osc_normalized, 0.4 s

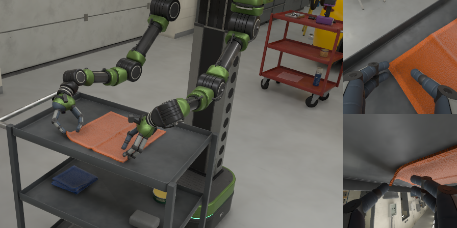R 827 -124 867, 35 68 -64, -89 45 0, 40, tips 0 -29 145, 12 28 146, -12 28 147. L 803 144 868, 47 -36 -81, -61 -80 0, 40, tips 0 29 145, 12 -28 146, -12 -28 147. Camera 1776 926 1637, -76 -47 -44, -56 82 8

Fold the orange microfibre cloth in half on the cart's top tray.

[0.031, -0.013, 0.005, 0.000, 0.000, 0.000, 0.35, 0.000, 0.000, 0.000, 0.000, 0.000, 0.000, 0.000, 0.000, 0.000, 0.018, 0.022, -0.006, 0.000, 0.000, 0.000, 0.36, 0.000, 0.000, 0.000, 0.000, 0.000, 0.000, 0.000, 0.000, 0.000]
